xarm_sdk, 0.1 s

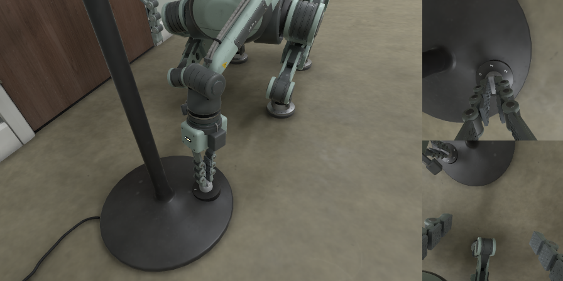R 459 -145 338, 0 0 -100, 0 -100 0, 116. L 579 55 75, 7 -9 -99, -92 38 -10, 9. Camera 932 283 547, -66 -37 -66, -41 91 -10
right.set_servo_cartesian([459.1, -144.7, 337.9, 180.0, 0.0, 0.0])
right.set_gripper_position(850)
left.set_servo_cartesian([579.4, 55.0, 75.4, -174.2, -3.1, -112.5])
left.set_gripper_position(64)

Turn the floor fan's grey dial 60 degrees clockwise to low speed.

left.set_servo_cartesian([579.2, 54.8, 75.3, -173.7, -2.9, -115.5])
left.set_gripper_position(0)
